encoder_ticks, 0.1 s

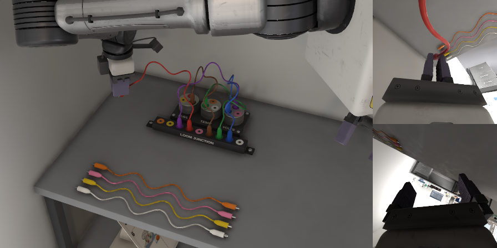R joints -31 5 -14 124 41 -103 32, 126 -67 983, -36 61 -71, -31 -79 -53, 94. L joints 72 67 -107 101 73 -61 -47, 431 429 1048, -1 5 -100, -100 -4 1, 11. Torso joints 681. Base. Camera -582 568 1827, 71 -22 -66, -29 -96 0
1693,2102,1883,3456,2511,880,2418,94,2867,2814,830,3195,2875,1355,1508,11,681,0,0,2048

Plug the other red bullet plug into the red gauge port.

1693,2102,1883,3456,2511,879,2418,94,2895,2826,861,3180,3047,1379,1316,0,681,0,0,2048
